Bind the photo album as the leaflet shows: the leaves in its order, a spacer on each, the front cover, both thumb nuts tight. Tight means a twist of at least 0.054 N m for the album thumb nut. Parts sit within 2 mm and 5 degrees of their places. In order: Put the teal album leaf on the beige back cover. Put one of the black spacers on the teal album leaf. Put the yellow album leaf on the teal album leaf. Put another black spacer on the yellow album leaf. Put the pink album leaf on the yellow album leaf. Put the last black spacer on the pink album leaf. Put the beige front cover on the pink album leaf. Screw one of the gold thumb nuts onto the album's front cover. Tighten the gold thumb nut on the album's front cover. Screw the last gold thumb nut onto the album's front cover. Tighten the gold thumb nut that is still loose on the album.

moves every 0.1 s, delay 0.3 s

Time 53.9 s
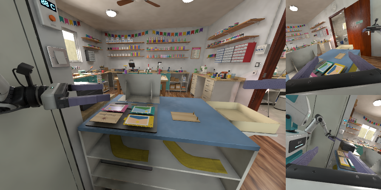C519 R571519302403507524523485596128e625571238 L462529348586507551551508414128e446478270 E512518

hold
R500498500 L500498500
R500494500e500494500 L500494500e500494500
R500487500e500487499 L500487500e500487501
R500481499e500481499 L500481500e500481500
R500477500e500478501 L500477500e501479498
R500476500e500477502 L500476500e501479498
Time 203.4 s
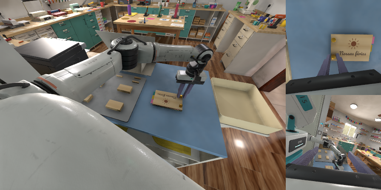C550 R594508274418507558556485581128e620559194 L559615342500600500400500500025e485540328 E534550

L500500500500441500500
L500500500500441500500
L500500500500441500500
L500500500500441499500
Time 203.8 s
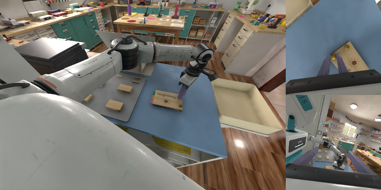C550 R594508274419507558556485581128e620559194 L559615342500600500438500422025e486540328 E534550

L500500500500441500500
L500500500500441500500
L500500500500441500500
L500500500500441500500
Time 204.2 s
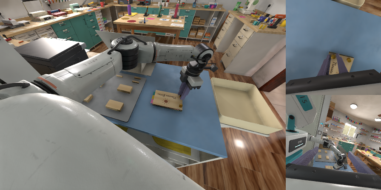C550 R594508274418507558556485581128e620559194 L559615342500600500533500406025e485540328 E534550

L500500500500440500500
L500500500500440500500
L499500501500441500500
L500500500500443500485e502496500
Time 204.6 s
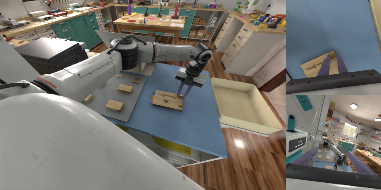C550 R594508274419507558556485581128e620559194 L559615342500600500594500467025e485540328 E534550

L500500500500461501500
L500500500500484500500
L500500500500497500500
hold
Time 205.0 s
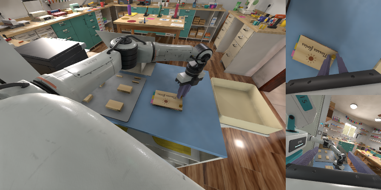C550 R594508274418507558556485581128e620560194 L559615342500600500587500549025e485539328 E534550

hold
L500500500500502500493
L500500500500520500500
L500500500500544500500
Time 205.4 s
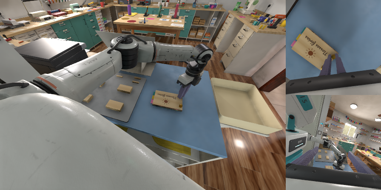C550 R594508274418507558556485581128e620560194 L559615342500600500584500555017e485539328 E534550

L500500500500556500500
L500500500500559500500
L500500500500559500500
L499501500500559500500
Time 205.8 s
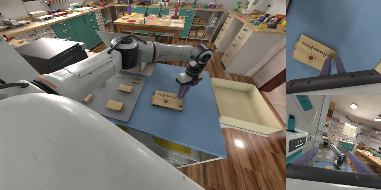C550 R594508274419507558556485581128e620560194 L559615342500600500597500525017e485540328 E534550

L499501500500559500500
L499501500500560500500
L500501500500560500500
L499501500500559500500
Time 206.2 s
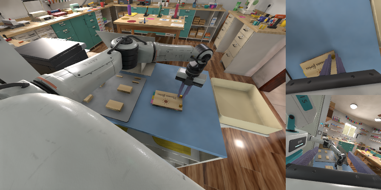C550 R594508274419507558556485581128e620560194 L559615342500600500580500441017e485540328 E534550

L499501500500559500500
L500501500500559500500
L500501500500559500500
L500501501500559500500
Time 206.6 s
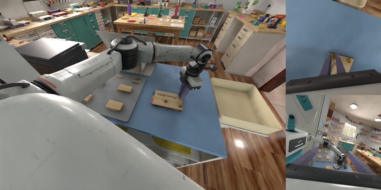C550 R594508274419507558556485581128e620560194 L559615342500600500503500400017e485540328 E534550

L500501501500559500500
L500501501501559500500
L500501501501560500500
L500501501500560500500
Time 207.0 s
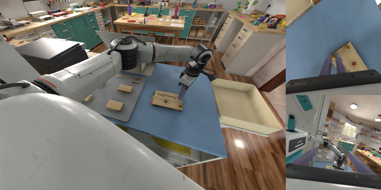C550 R594508274419507558556485581128e620560194 L559615342500600500424500435017e485540328 E534550

L500501501500559500500
L500501501500559500500
L501501500500559500500
L501501500500557500500
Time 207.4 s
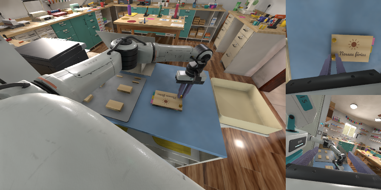C550 R594508274419507558556485581128e620560194 L559615342500600500405500530017e485541328 E534550

L501501500500539500500
L501501500500516500500
hold
hold
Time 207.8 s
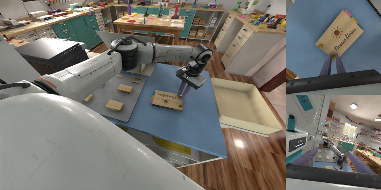C550 R594508274419507558556485581128e620560194 L559615342500600500453500588017e485541328 E534550

L501501500500499500514
L501501500500499500508
hold
hold
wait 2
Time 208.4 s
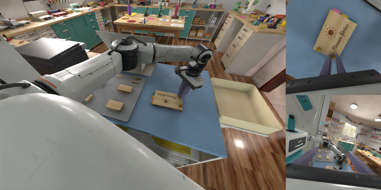C550 R594508274419507558556485581128e620560194 L559615342500600500466500594017e486541328 E534550

L500499499500499500500
L500499500500480500500
L500500500500456500500
L500500500500444500500
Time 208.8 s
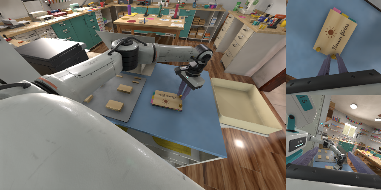C550 R594508274419507558556485581128e620560194 L559615342500600500465500594025e486541328 E534550

L500500500500441500500
L500500500501441500500
L500500500500441500500
L500499500500441500500
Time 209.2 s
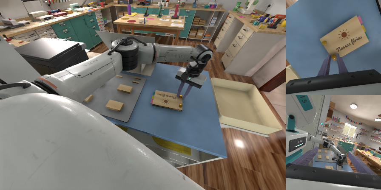C550 R594508274418507558556485581128e620560194 L559615342500600500410500543025e485541328 E534550

L500500500500440500500
L500500500500440500500
L500500500500441499500
L500500500500441500500
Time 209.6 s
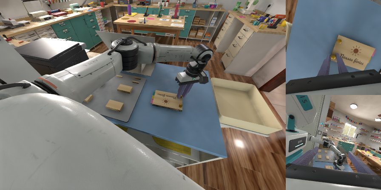C550 R594508274418507558556485581128e620560194 L559615342500600500406500467025e485541328 E534550

L500500500500441500500
L500500500500441500500
L500500500500441500500e501496500
L500500500500441500500
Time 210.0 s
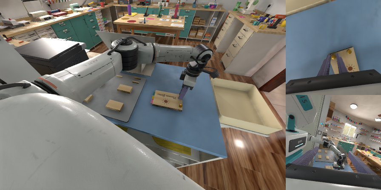C550 R594508274419507558556485581128e620560194 L559615342500600500467500406025e485541328 E534550

L500500500501441500500
L500500500500440500500
L500500500500440500500
L500500500500441500500
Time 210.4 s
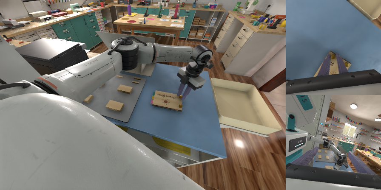C550 R594509274418507558556485581128e620560194 L559616342500600500562500422025e485541328 E534550

L500500500500441500500
L500500500500441500500
L500500500500443500485
L500500500500461500500
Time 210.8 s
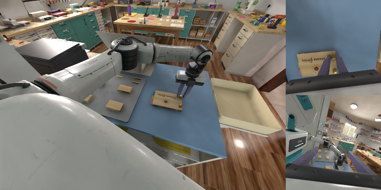C550 R594509274419507558556485581128e620560193 L559616342500600500600500500025e485541328 E534550

L500500500500484500500
hold
hold
hold
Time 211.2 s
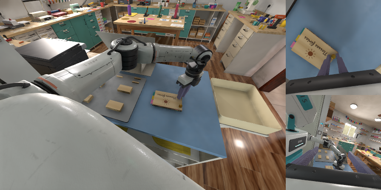C550 R594509274419507558556485581128e620560193 L559616342500600500584500555025e485541328 E534550

L500500500500502500500
L500500500500520500492
L500500500500544500500
L500500500500556500500
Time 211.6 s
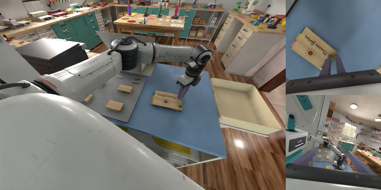C550 R594509274419507558556485581128e620560193 L559616342500600500584500554017e485541328 E534550

L500500500500559500500
L500500500500559500500
L500500500500559500500
L500500500500559500500
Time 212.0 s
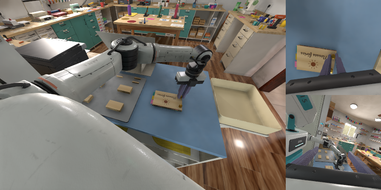C550 R594509274419507558556485581128e620560193 L559616342500600500600500492017e485541328 E534550

L501500500500560500500
L501500500500560500500
L500500500500559500500
L500500500500559500500
